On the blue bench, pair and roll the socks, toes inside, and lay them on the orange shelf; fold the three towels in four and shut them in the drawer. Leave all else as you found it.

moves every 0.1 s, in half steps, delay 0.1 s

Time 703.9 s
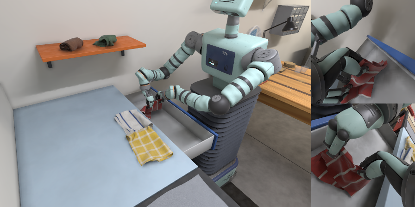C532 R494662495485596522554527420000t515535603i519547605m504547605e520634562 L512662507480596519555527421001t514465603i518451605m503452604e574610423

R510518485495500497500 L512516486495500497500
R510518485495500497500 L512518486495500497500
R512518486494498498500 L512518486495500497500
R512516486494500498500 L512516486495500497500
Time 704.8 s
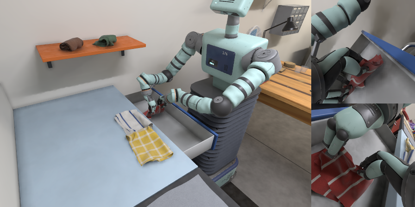C532 R497667490488598517555521419000t515535603i519547605m504547605e525638559 L515667503484598514556521420001t514465603i518451605m503452604e576611421

hold
R501502503
L503502499
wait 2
R498480503505500503500 L498480503504500505500
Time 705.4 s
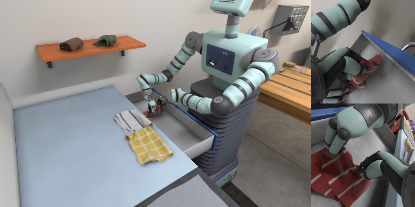C532 R497667491488598517555521419000t515535603i519547605m504547605e525638559 L515667503484598514556521420001t514465603i518451605m503452604e576611421

R494458508512500508500 L494460508508500510500
R495454511514500507500 L495454511509500511500
R495454511513500506500e462470503 L497452512512498511500
R495454511512500508500e463468501 L497454512512498511500
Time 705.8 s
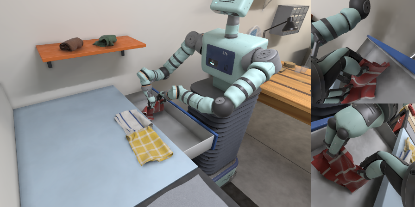C532 R495657493482595526554531422000t515535603i519547605m504547605e517632561 L513657505476595521554531422001t514465603i518451605m503452604e577611419

R494456513513500509500e459462506 L493458514511500512500
R485468526515500510500e462460513 L484468528515500513500
R473480540518500512500e468464522 L475482541520500514500
R468486546520500514500e471466524 L470488547520500514500
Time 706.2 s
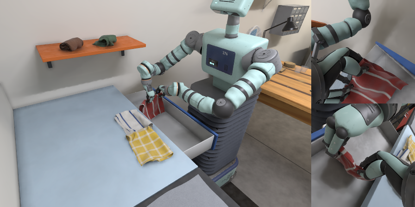C532 R491649499474589537550545426000t514535603i519547605m504547605e509624564 L509650511468589532551545426001t514465603i518450605m503452604e577614422

R470488547520500514500e474464524 L470488547519500515500
R470488547521500512500e477464523 L471488546520500516500
R471490546521500512500 L471490546520500514500
R471498546517500511500 L471498546517500511500
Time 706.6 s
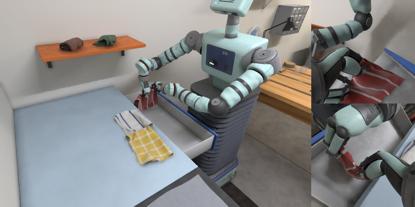C532 R484646510466580550545560434000t514535603i519547605m504547605e504616569 L501647522459580544545560434001t514464603i518450605m503452604e575617431

R470506545515500510500 L471506546515500510500
R471510543513500509500e494480527 L472510544513500509500
R472512544512500508500 L472510544512498511500
R472512544513500509500 L472510544512498511500
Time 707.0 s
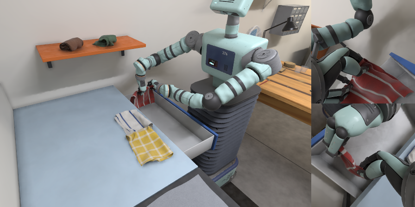C532 R476648521461572557541569441000t514535603i519547605m504547605e503613575 L494648533453571552540570441001t514464603i518450605m503452604e571616443

R475510541513500509500 L475510541512500508500
R486506524 L486508524507500505500
hold
L503500499
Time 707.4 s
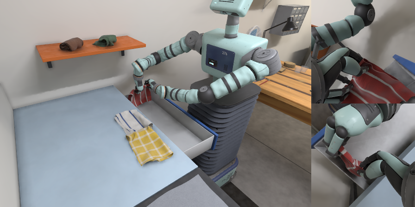C532 R472649527458567561538574445000t514535603i519547605m504547605e504612578 L490649539451567556538574445001t514464603i518450605m503452604e568614452

hold
hold
hold
hold
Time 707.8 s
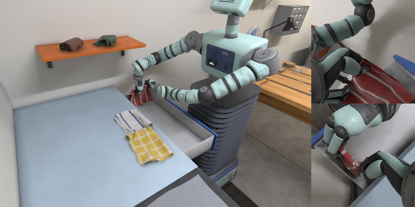C532 R472649527458567561538574445000t514535603i519547605m504547605e504612578 L490649539451567556538574445001t514464603i518450605m503452604e568614452

hold
hold
hold
hold
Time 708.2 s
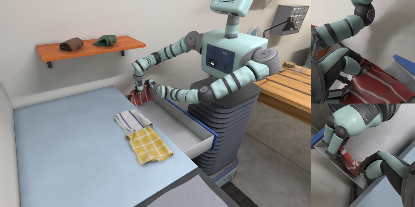C532 R472649526458567561538574445000t514535603i519547605m504547605e504612578 L490649539451567556538574445001t514464603i518450605m503452604e568614452

hold
hold
hold
hold
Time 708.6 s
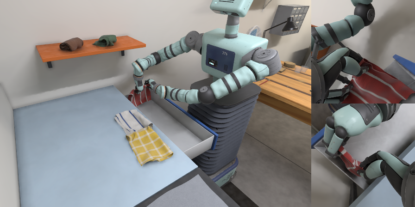C532 R472649526458567561538574445000t514535603i519547605m504547605e504612578 L490649539451567556538574445001t514464603i518450605m503452604e568614452

hold
hold
hold
hold
